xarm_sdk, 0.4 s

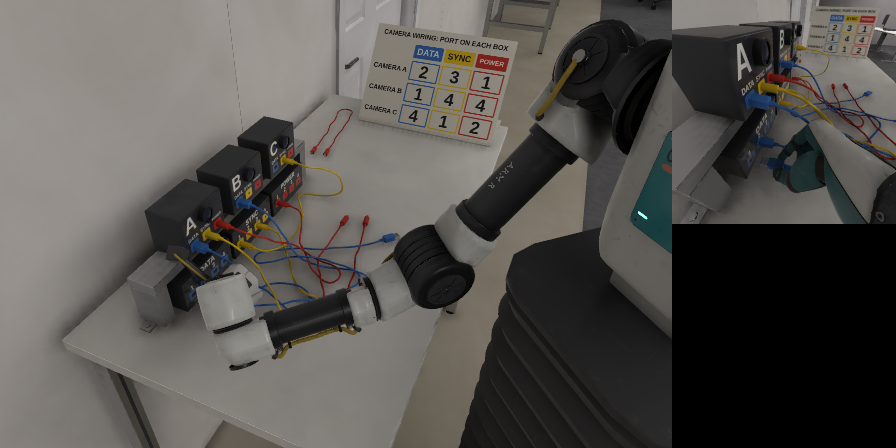R 516 -434 36, 40 -39 -83, -70 -71 -1, 2, tips 15 35 125, 16 60 126, 7 45 62, -10 43 56, -22 42 51. Base. Camera 511 247 722, -25 -75 -62, -95 32 1
arm.set_servo_cartesian([516.0, -433.9, 35.8, -179.5, -33.8, -45.0])
arm.set_gripper_position(21)
arm.move_thumb(14.6, 35.1, 125.1)
arm.move_index(15.9, 60.0, 126.1)
arm.move_middle(6.8, 45.0, 62.1)
arm.move_ring(-10.5, 42.7, 55.6)
arm.move_little(-21.8, 41.6, 51.2)
base.move(0.0, 0.0, 0.0)

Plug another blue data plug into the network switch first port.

arm.set_servo_cartesian([527.0, -442.4, 36.7, -179.0, -34.5, -48.3])
arm.set_gripper_position(0)
arm.move_thumb(15.8, 46.7, 121.8)
arm.move_index(17.4, 48.8, 123.0)
arm.move_middle(6.8, 45.0, 62.0)
arm.move_ring(-10.7, 43.1, 55.2)
arm.move_little(-21.4, 41.5, 51.2)
